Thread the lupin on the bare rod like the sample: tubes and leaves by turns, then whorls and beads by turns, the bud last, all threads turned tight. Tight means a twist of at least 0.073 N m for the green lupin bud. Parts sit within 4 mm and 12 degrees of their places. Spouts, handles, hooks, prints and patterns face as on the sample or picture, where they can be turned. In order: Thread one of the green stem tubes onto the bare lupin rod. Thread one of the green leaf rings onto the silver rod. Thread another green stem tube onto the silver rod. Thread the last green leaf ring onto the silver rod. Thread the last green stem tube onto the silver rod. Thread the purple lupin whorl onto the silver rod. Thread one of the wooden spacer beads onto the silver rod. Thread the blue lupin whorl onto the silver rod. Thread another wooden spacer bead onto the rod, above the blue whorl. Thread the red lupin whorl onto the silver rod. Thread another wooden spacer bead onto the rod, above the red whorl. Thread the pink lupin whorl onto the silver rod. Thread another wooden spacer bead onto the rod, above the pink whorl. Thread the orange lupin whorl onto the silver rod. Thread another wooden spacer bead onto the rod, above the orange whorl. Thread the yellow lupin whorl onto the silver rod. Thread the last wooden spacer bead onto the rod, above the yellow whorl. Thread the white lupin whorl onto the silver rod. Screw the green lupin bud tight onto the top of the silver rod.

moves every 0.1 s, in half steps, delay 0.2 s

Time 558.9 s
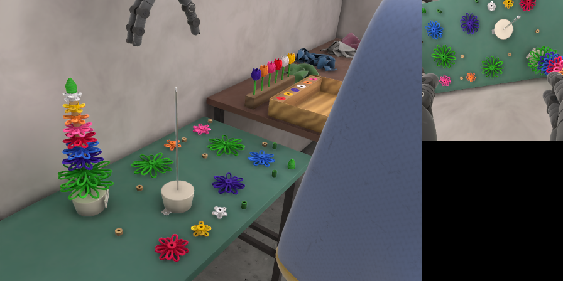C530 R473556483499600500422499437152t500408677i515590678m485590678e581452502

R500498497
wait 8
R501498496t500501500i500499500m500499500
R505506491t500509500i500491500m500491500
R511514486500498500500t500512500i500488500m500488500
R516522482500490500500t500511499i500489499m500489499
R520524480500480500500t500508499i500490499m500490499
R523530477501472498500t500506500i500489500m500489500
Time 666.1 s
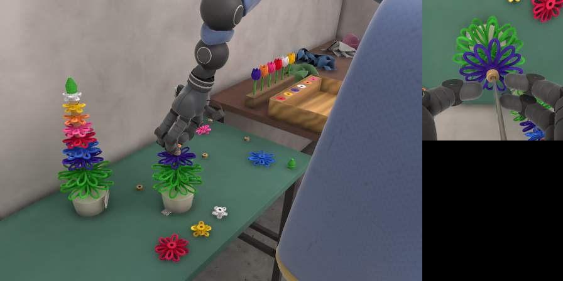C530 R479621455467594507448487416025t500475659i515524661m485521660e568492525

R509494492i500499500m500499500
R522490484i500499500
R544484476501500498500t500501500
R565486474499498494500
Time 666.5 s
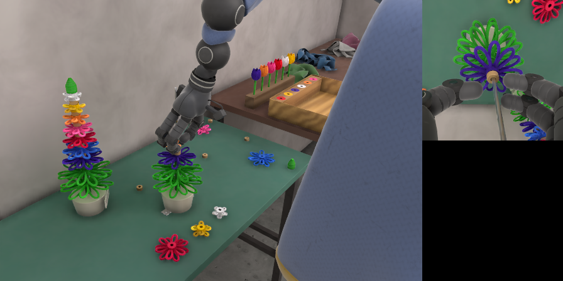C530 R481621455467594507448487416024t500476659i515523660m485522660e568492525

R582498492497490488500e549494515
R592514515497482480500e570504531
R589526538497478478500e578520537
R581536555497478475500e575530537
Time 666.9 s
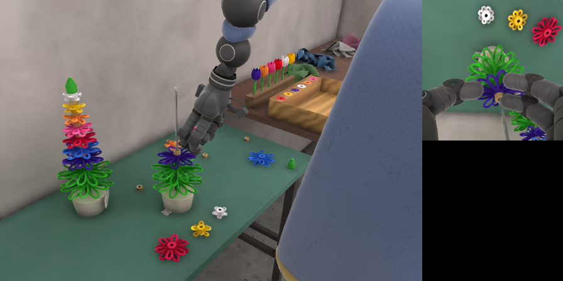C530 R496620453472596505451490413023t500476659i515522660m485522660e574489526

R570542567497476475500e567532531
R559546574500476474500e552532527
R555546576503478477500e541526522
R554546577503478480500e539522518
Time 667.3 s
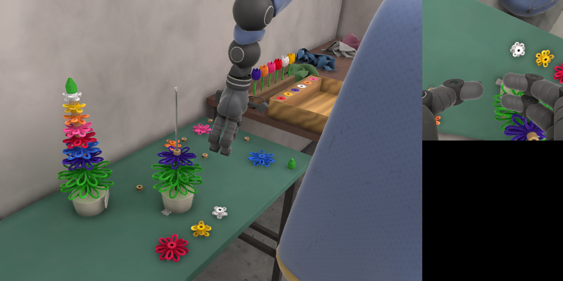C530 R514629466489599499466495406023t500476659i515522660m485522660e589494533

R554546577501478488500e557530521
R557546577501478496500e574538525
R557546580501484498500e583538523
R556546578503492500500e593560526
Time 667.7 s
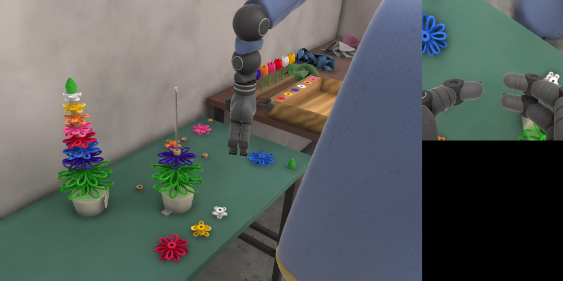C530 R526640483500600499482499402023t500476659i515522660m485522660e600500538

R554546577e599578526
R551544577e597570519
R545540573e589574513
R537534564e577562509
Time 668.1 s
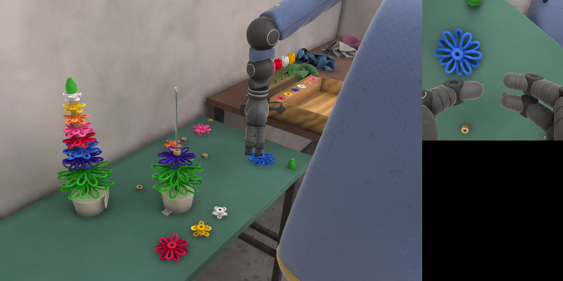C530 R538650501500600499488499401023t500476659i515522660m485522660e620512543

R527524544
R515512527
R504504511
hold
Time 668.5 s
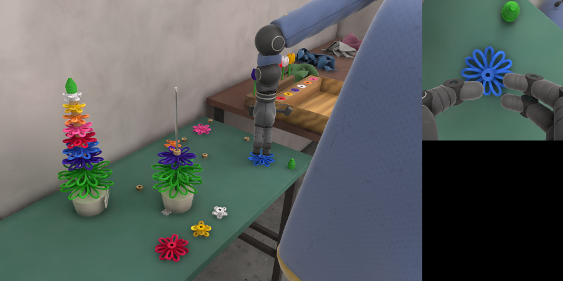C530 R545657514500600499488499401023t500476659i515522660m485522660e635524545

R500498497
hold
hold
R498508499
R496520499
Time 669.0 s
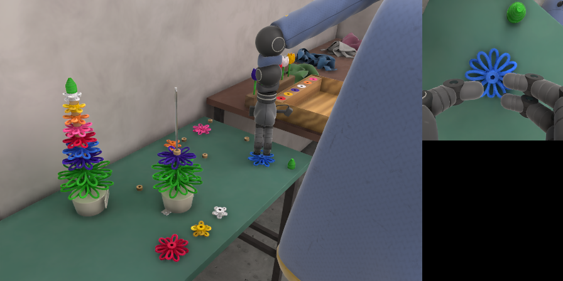C530 R545658515500600500488500401023t500476659i515522660m485522660e636524545

R496526499
R497526500
R498520499
R500514497
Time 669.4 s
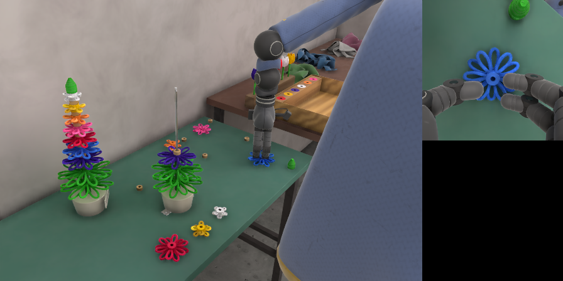C530 R545662515500600500488500401023t500477659i515522660m485522660e635527546

hold
R500500497
hold
hold
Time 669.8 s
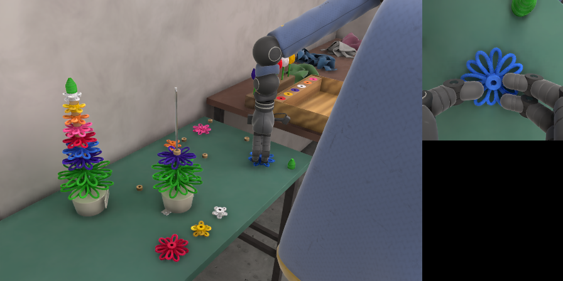C530 R545665516500600500488500401023t500477658i515522660m485522660e634529546

Rt500504500i500495500m500496500
hold
Rt500504500m500496500
Rt500503500i500496500m500496501
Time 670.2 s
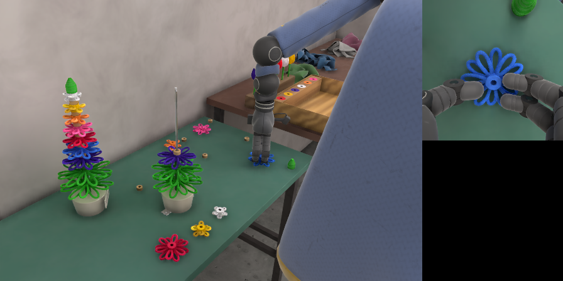C530 R545665516500600500488500401021t500477658i515521660m485521659e634529546

Rt500498500i500500501m500496501
Rm500496501
Ri500501500m500496500
Ri500501500m500496500
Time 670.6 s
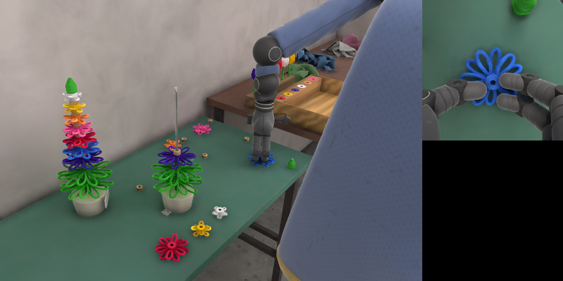C530 R544665516500600500488500401014t500480659i515517660m485516660e634529546

Rm500496500
Rm500496500
Rm500496501
Rt500502500i500499500m500501501
